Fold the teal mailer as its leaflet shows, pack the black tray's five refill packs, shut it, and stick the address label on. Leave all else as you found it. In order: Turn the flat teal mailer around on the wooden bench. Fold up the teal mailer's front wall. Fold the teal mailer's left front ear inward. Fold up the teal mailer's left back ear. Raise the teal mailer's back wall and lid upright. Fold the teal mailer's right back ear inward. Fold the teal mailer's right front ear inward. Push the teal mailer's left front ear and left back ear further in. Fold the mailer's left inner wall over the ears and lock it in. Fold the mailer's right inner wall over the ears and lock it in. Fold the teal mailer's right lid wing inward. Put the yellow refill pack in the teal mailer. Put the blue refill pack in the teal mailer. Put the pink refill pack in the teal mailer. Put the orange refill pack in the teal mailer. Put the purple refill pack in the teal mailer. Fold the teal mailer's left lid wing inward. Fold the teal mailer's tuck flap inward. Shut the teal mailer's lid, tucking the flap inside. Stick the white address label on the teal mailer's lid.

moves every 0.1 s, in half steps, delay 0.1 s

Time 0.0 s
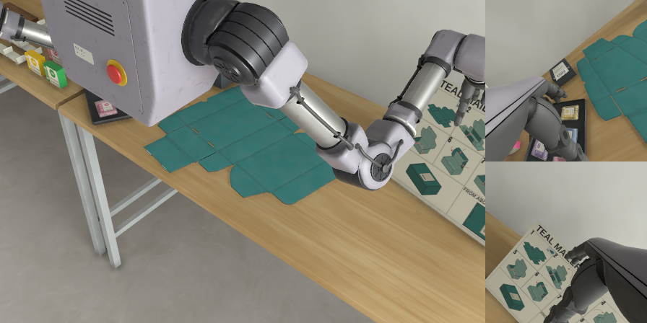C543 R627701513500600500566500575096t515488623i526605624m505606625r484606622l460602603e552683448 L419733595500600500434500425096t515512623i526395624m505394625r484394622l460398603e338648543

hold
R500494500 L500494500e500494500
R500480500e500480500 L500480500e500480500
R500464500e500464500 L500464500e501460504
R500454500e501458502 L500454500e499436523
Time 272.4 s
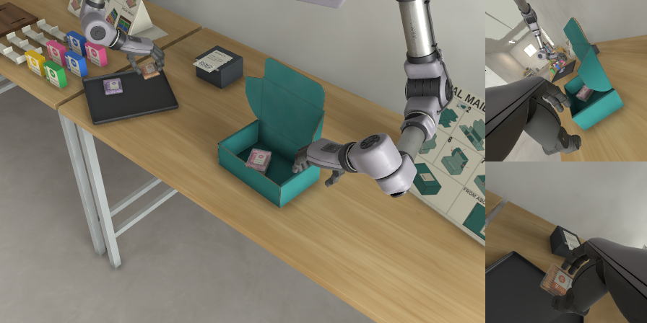C543 R428749631522597507592477531047t515515624i523577626m505577625r487576621l467572610e415638644 L541734495482597519567526430052t515487624i523420626m505420625r486419622l465419609e607699530

R572488422500516493500
R573492424499518496500t501510499i500493499m500495499l500499500
R577494419500518497500
R575494420500518497500
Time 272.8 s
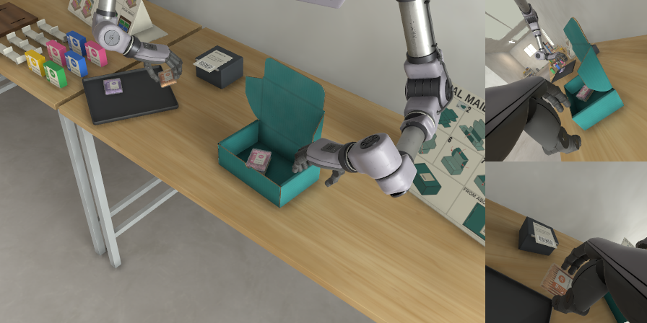C543 R445747613525597505595474519046t515515624i523576625m505576625r487576621l467572610e419643646 L541734495482597519567526430052t515487624i523420626m505420625r486419622l465419609e607699530

R574494421499518498500
R573494424499518498500
R573494424498518497500
R573494424499518496500
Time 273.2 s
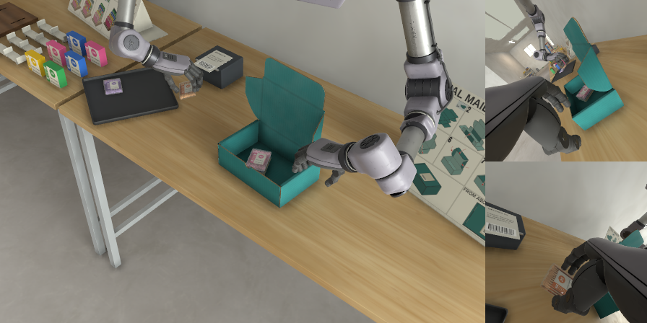C543 R461746597527596501596473506046t515515624i523576625m505576625r487576621l467571610e429654650 L541734495482597519567526430052t515487624i523420626m505420625r486419622l465419609e607699530

R574494421500518497500
R574494421499518498500
R575494423499518498500
R575496423500518497500
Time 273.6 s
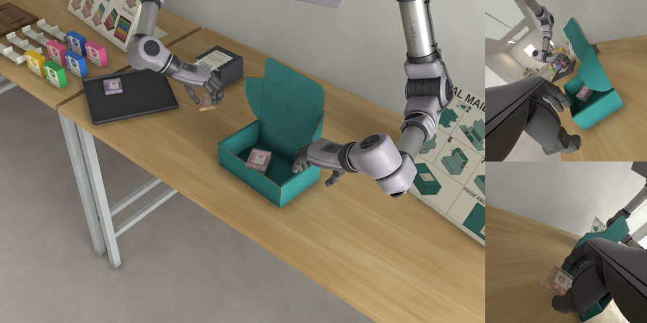C543 R476744582528596498596472495046t515515624i523576625m505576625r487576621l467571610e446670649 L541734495482597519567526430052t515487624i523420626m505420625r486419622l465419609e607699530

R574498421500516500500
R574500421500516503500
R572504422501514504500
R571508421501514504500
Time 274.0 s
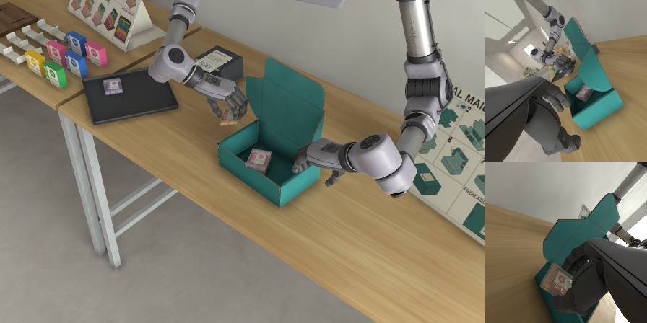C543 R494745562525597495595475482046t515515624i523576625m505576625r487576621l467571610e469685641 L541734495482597519567526430052t515487624i523420626m505420625r486419622l465419609e607699530

R571512421500514507500
R566520427503512510500
R553542444506508518500
R537560463507506522500
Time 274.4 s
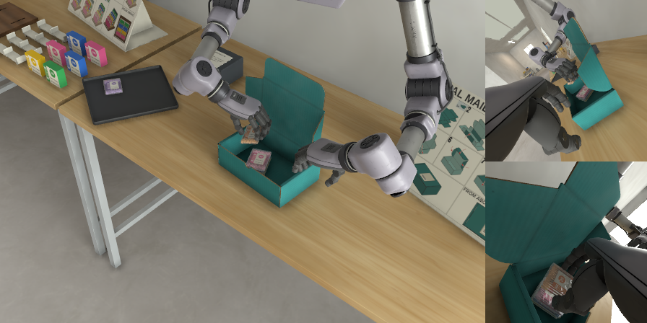C543 R507753548514599496595486474046t515515624i523576625m505576625r487576621l467571610e494693628 L541734495482597519567526430052t515487624i523420626m505420625r486419622l465419609e607699530

R518562484505504521500
R505552496503500518500
R500540500503500515500
R502532499503500510500
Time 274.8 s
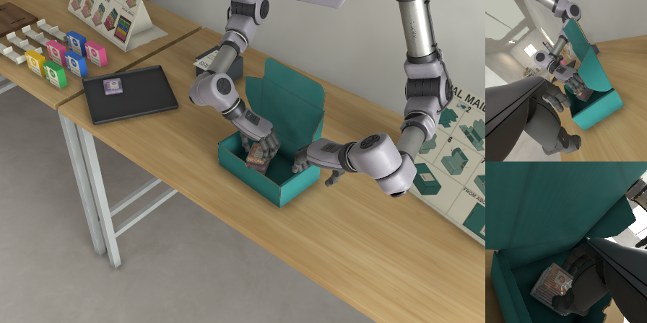C543 R508763547501600500596499473046t515515624i523576625m505576625r487576621l467571610e503693623 L541734495482597519567526430052t515487624i523420626m505420625r486419622l465419609e607699530

R500518500
hold
R498502501
hold
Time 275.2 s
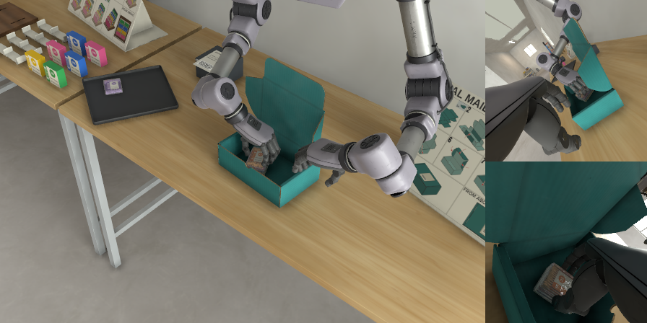C543 R508765547500600500596500473046t515515624i523576625m505576625r487576621l467571610e503693622 L541734495482597519567526430052t515487624i523420626m505420625r486419622l465419609e607699530

Rt500508499i500496499m500498499l500499500
Rt500503500i500499500m500499500
Rt500499500i500501500m500501500l500501500
Rr500501500
Rt500499500i500501500m500501500r500502500l500502500
Ri500501500m500501500r500502500l500502500
Rt500498500i500503500m500503500r500503500l499504500
Rt500494500i501508500m500508500r499507500l498508500
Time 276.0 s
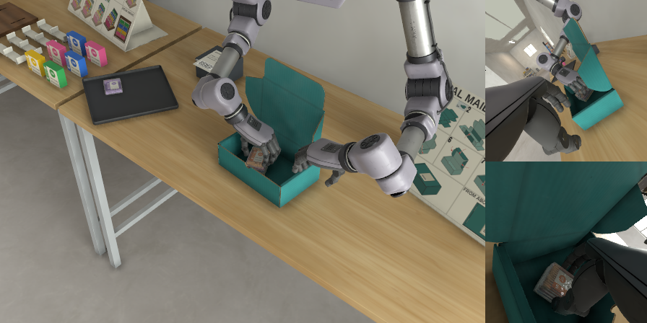C543 R508765547500600500596500473052t514512624i523579625m505579625r486578621l466574610e503693622 L541734495482597519567526430052t515487624i523420626m505420625r486419622l465419609e607699530

Rt501492500i501508500m500508500r499508500l497512500
Rt501496500
Rr500503501l499505500
Rt500501500
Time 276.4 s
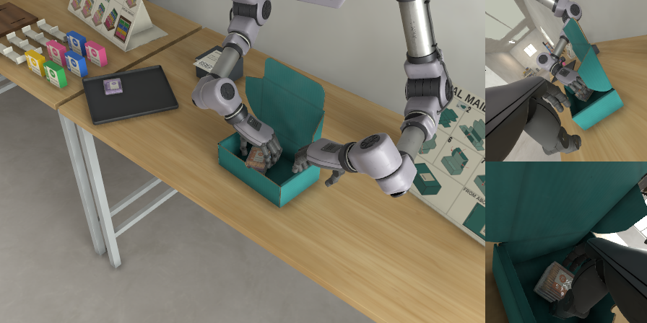C543 R508765547500600500596500473065t515506624i524587625m505586625r486586621l464586610e503693622 L541734495482597519567526430052t515487624i523420626m505420625r486419622l465419609e607699530

hold
hold
R500494500
R500470500498500494500
R497444502495500486500
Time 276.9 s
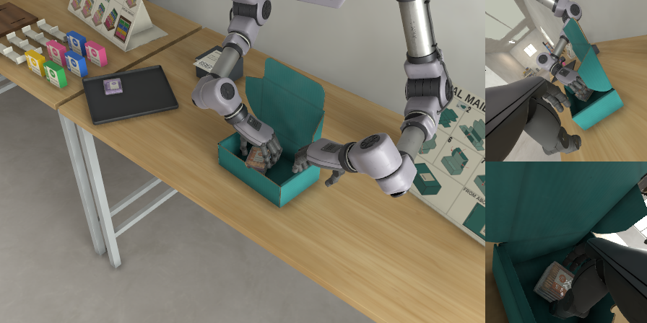C543 R508763547501600499596499473065t515507624i524587625m505587625r486587622l464587610e503693623 L541734495482597519567526430052t515487624i523420626m505420625r486419622l465419609e607699530

R488432511493498478500
R477430522493496470500
R456446545494494475500
R440466567497490482500
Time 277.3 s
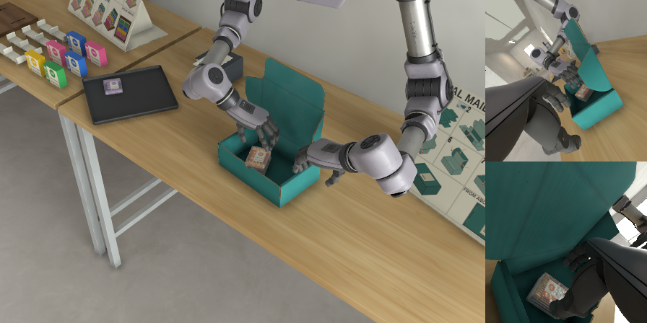C543 R503748552519598494595480476065t515507624i524587625m505587625r486587622l464587610e489692631 L541734495482597519567526430052t515487624i523420626m505420625r486419622l465419609e607699530

R429480579498486487500
R424488578498486491500
R422494577499488496500
R423498574500488497500
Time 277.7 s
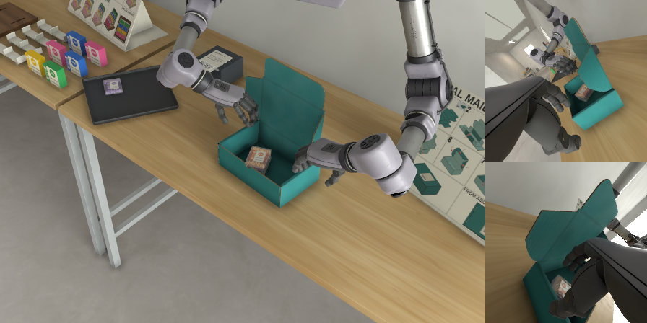C543 R490745566526596495595473484065t515507624i524587625m505587625r486587622l464587610e463682644 L541734495482597519567526430052t515487624i523420626m505420625r486419622l465419609e607699530

R418502570499488498500
R415506567500488500500
R416508564500490503500
R414510563501490504500
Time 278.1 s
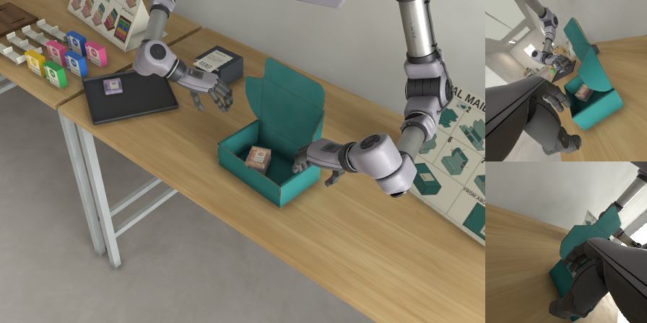C543 R472745581528596497596472493065t515507624i524587625m505587625r486587622l464587610e441667649 L541734495482597519567526430052t515487624i523420626m505420625r486419622l465419609e607699530

R414510563501488504500
R416510561501488504500
R416510561501490504500
R416510561501490504500
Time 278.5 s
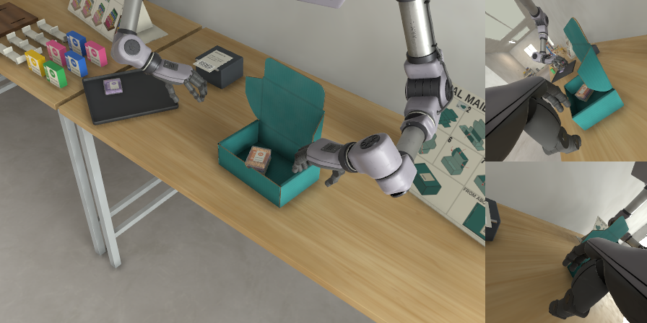C543 R453747595526597499597474500065t515507624i524587625m505587625r486587622l464587610e426654648 L541734495482597519567526430052t515487624i523420626m505420625r486419622l465419609e607699530

R416510561499488506500
R416508561499488506500
R414508563501490504500
R416510561501490504500
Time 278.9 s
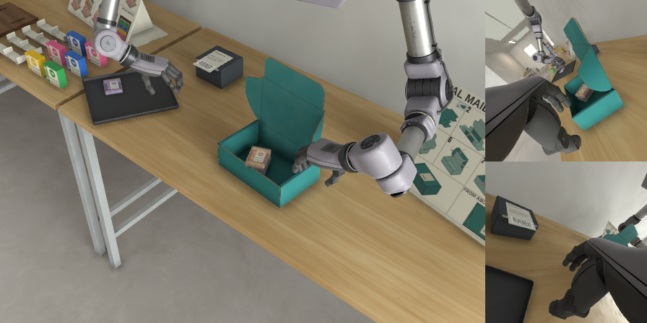C543 R432749610523597501597477509065t515507624i524587625m505587625r486587622l464587610e419646645 L541734495482597519567526430052t515487624i523420626m505420625r486419622l465419609e607699530

R416510561501490504500
R416510561501488504500
R416510561501488504500
R416512561501490504500
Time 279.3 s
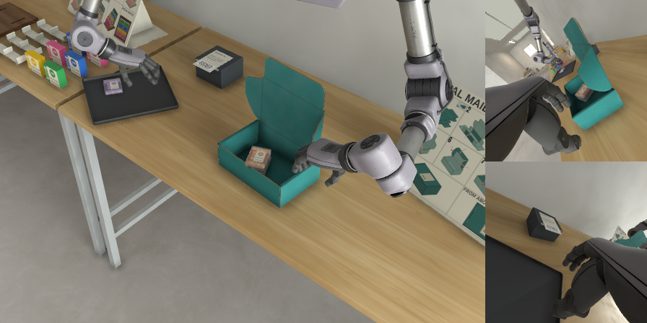C543 R415751622520598502597480516065t515507624i524587625m505587625r486587622l464587610e417647642 L541734495482597519567526430052t515487624i523420626m505420625r486419622l465419609e607699530

R416512561501490504500
R421510558502488503500
R432510550502490503500
R450508537502494503500
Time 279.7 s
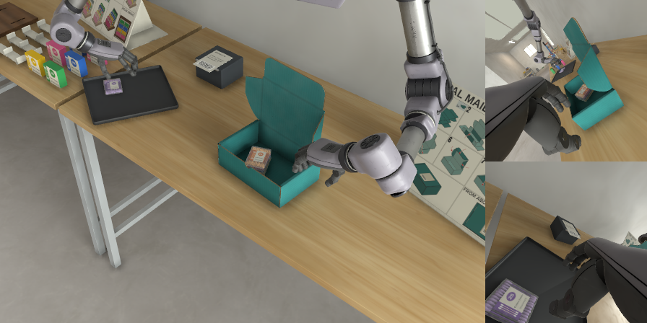C543 R397753635518598503595482524065t515507624i524587625m505587625r486587622l464587610e417656637 L541734495482597519567526430052t515487624i523420626m505420625r486419622l465419609e607699530

R473506520
R494504505501498502500
hold
R500500500
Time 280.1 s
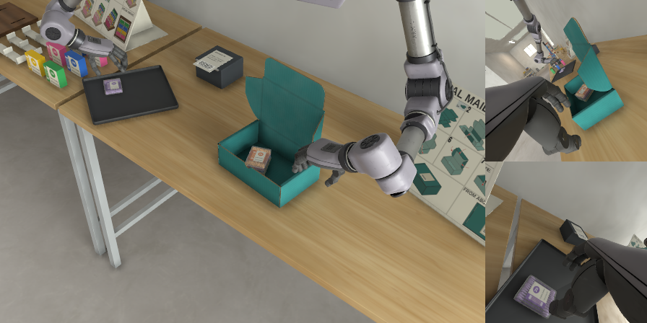C543 R392754638517598504595483526065t515507624i524587625m505587625r486587622l464587610e416658634 L541734495482597519567526430052t515487624i523420626m505420625r486419622l465419609e607699530

R500500497
R504500482500510500500
R508500464500522500500
R511500450500530500500
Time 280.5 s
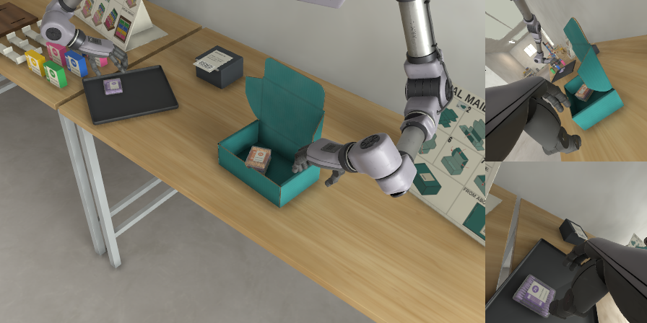C543 R393754634517598503597483518065t515507624i524587625m505587625r486587622l464587610e417658634 L541734495482597519567526430052t515487624i523420626m505420625r486419622l465419609e607699530

R513500443500534500500
R515500442500536500500
R515500442500536500500
R513500443500536500500
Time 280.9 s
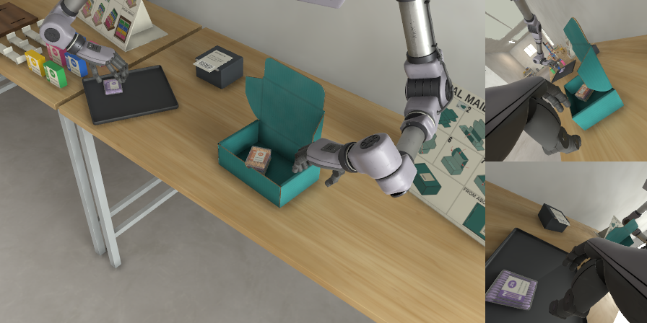C543 R395754623517599499598483495065t515507624i524587625m505587625r486587622l464587610e418659636 L541734495482597519567526430052t515487624i523420626m505420625r486419622l465419609e607699530

R513500443500534500500
R515500442499534498500
R516500444499536498500
R515500442500536500500
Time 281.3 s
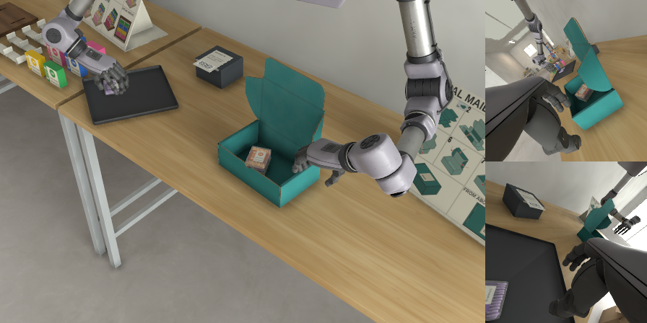C543 R398754611517598495594482470065t515507624i524587625m505587625r486587622l464587610e419658638 L541734495482597519567526430052t515487624i523420626m505420625r486419622l465419609e607699530

R513500443498536501500
R513500443498536501500
R514500445500534500500
R511500455500528500500
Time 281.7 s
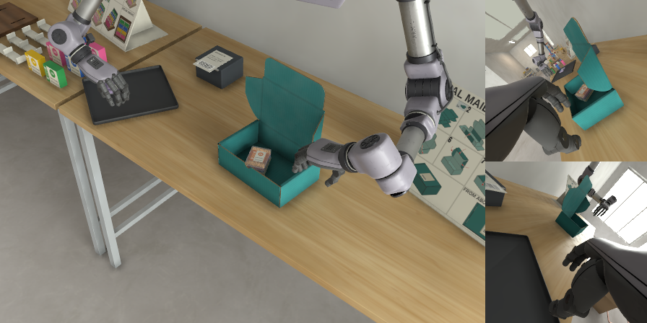C543 R401754598515599491582483445065t515507624i524587625m505587625r486587622l464587610e421657641 L541734495482597519567526430052t515487624i523420626m505420625r486419622l465419609e607699530

R507500465498522501500
R504500482
hold
hold
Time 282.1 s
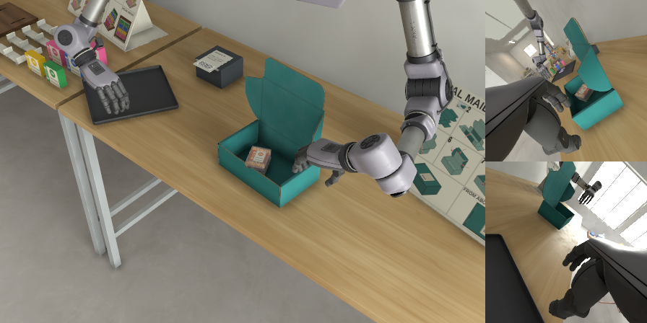C543 R403754591513599489574483435065t515507624i524587625m505587625r486587622l464587610e421656642 L541734495482597519567526430052t515487624i523420626m505420625r486419622l465419609e607699530

hold
R500496517499490498500
R500490534500476497500
R500486544500468497500
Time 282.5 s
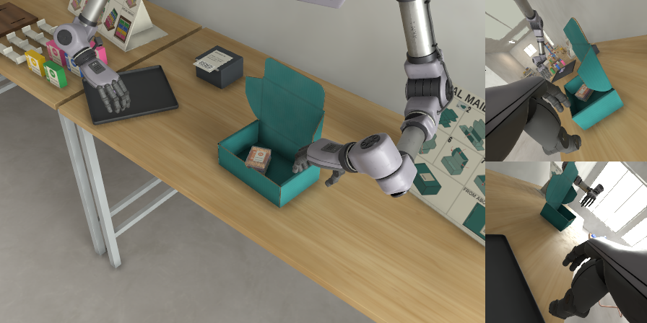C543 R403752596515598491581482445065t515507624i524587625m505587625r486587622l464587610e421655641 L541734495482597519567526430052t515487624i523420626m505420625r486419622l465419609e607699530

R501486549499464496500
R502486553499462496500
R501484552500462497500
R501484552500462497500
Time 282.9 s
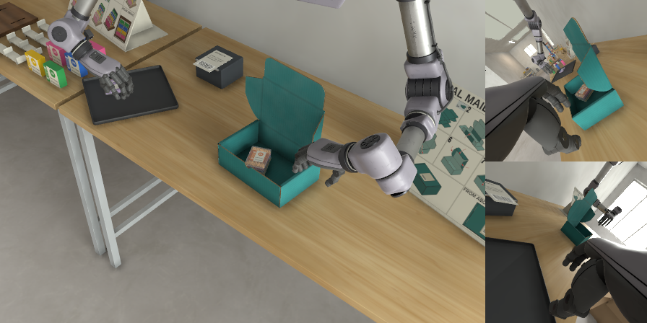C543 R403749606519598494592480466065t515507624i524587625m505587625r486587622l464587610e418652640 L541734495482597519567526430052t515487624i523420626m505420625r486419622l465419609e607699530

R502484553499462496500
R502486550499464496500
R502484550500462497500
R502484550500462497500
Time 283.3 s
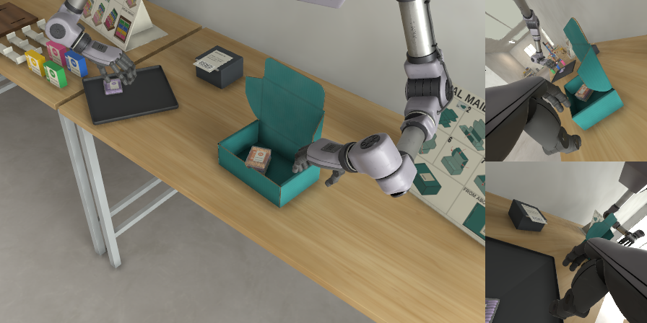C543 R404745619523597500597477497065t515507624i524587625m505587625r486587622l464587610e415648640 L541734495482597519567526430052t515487624i523420626m505420625r486419622l465419609e607699530

R501484552500462497500
R502486553499462496500
R503486548499464496500
R502486540500470497500
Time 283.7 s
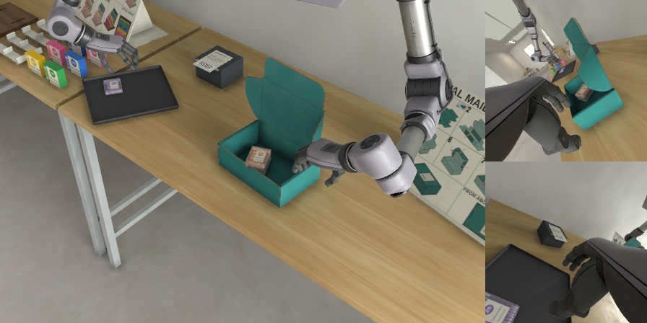C543 R404742630525597506594475524065t515507624i524587625m505587625r486587622l464587610e412641639 L541734495482597519567526430052t515487624i523420626m505420625r486419622l465419609e607699530

R501490532502478499500
R500494517502488499500
R501498504
hold
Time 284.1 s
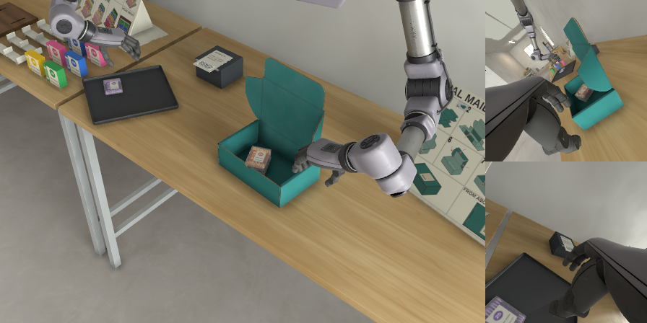C543 R404741634524597509591474531065t515507624i524587625m505587625r486587622l464587610e410637638 L541734495482597519567526430052t515487624i523420626m505420625r486419622l465419609e607699530

hold
R485516506498502504500
R467532512498504507500
R461542514498506507500
R456546515497508510500
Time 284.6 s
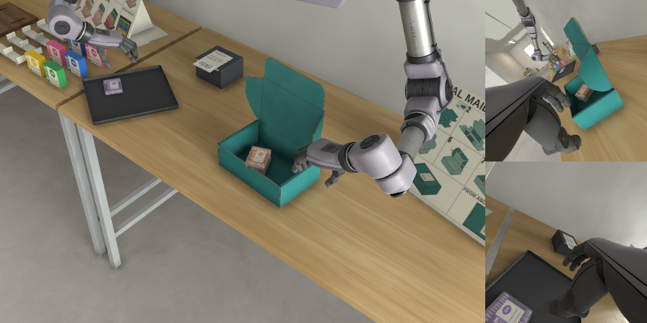C543 R399746636522597507593477530065t515507624i524587625m505587625r486587622l464587610e414648639 L541734495482597519567526430052t515487624i523420626m505420625r486419622l465419609e607699530

R462542513499506508500
R473530510499504506500
R485516506
hold
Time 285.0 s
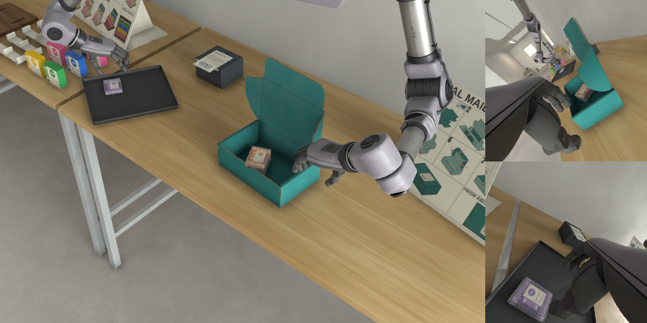C543 R392753638518598504595482526065t515507624i524587625m505587625r486587622l464587610e416658634 L541734495482597519567526430052t515487624i523420626m505420625r486419622l465419609e607699530

hold
hold
R503500480501510502500
R507500462501522502500
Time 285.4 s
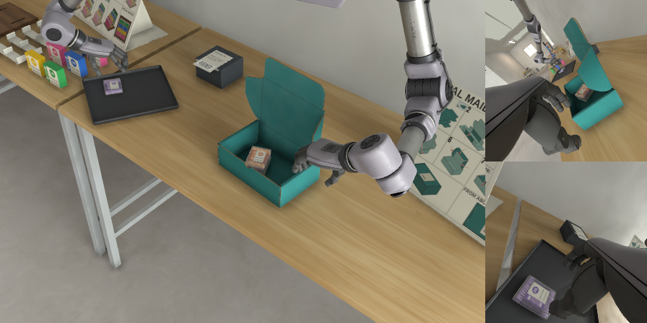C543 R392754636517598504596482523065t515507624i524587625m505587625r486587622l464587610e416658634 L541734495482597519567526430052t515487624i523420626m505420625r486419622l465419609e607699530

R512500452500530500500
R513500446500534500500
R513500443498536501500
R515500442498536501500
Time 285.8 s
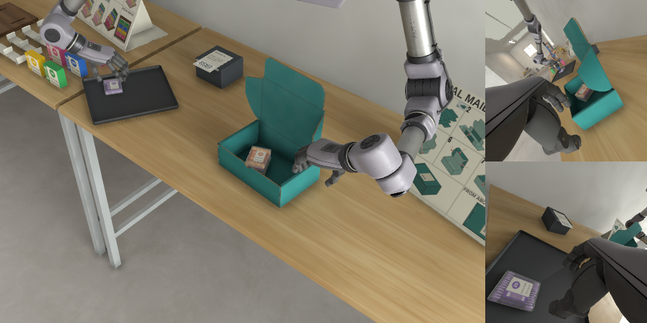C543 R395754625517599500599483499065t515507624i524587625m505587625r486587622l464587610e417659635 L541734495482597519567526430052t515487624i523420626m505420625r486419622l465419609e607699530

R516500444500536500500
R515500442500536500500
R514500445497536500500
R514500445497534500500
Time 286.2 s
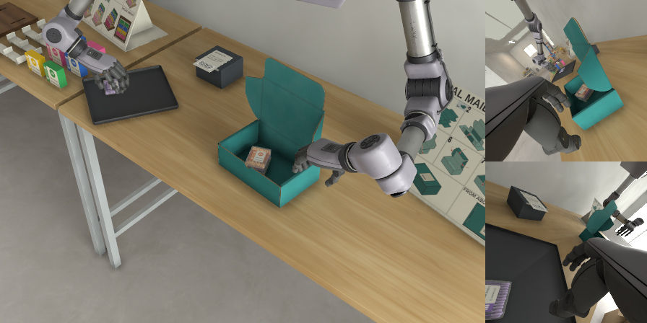C543 R398753612516599496595483472065t515507624i524587625m505587625r486587622l464587610e419658638 L541734495482597519567526430052t515487624i523420626m505420625r486419622l465419609e607699530

R514502445500534500500
R515500442500536500500
R513500443498536501500
R513500446498534501500
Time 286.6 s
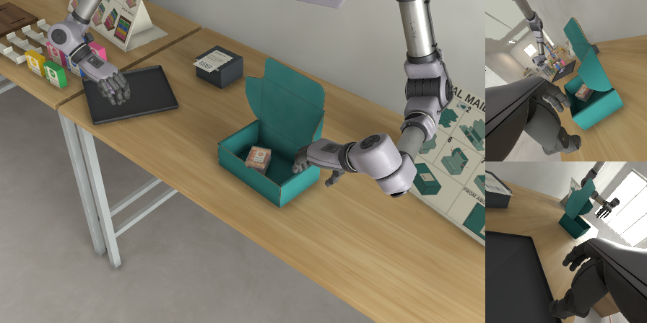C543 R402754598514599491582483445065t515507624i524587625m505587625r486587622l464587610e420657640 L541734495482597519567526430052t515487624i523420626m505420625r486419622l465419609e607699530

R511500455500528500500
R510500466500522500500
R504500482498512501500
hold
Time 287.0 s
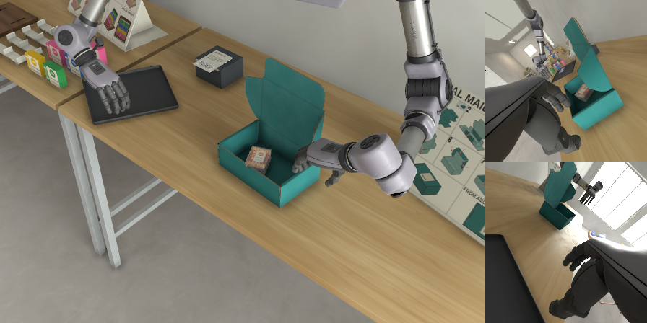C543 R403754592513599490574483435065t515507624i524587625m505587625r486587622l464587610e421655642 L541734495482597519567526430052t515487624i523420626m505420625r486419622l465419609e607699530

hold
R494500519500488500500
R491500539500476500500
R485500551500468500500
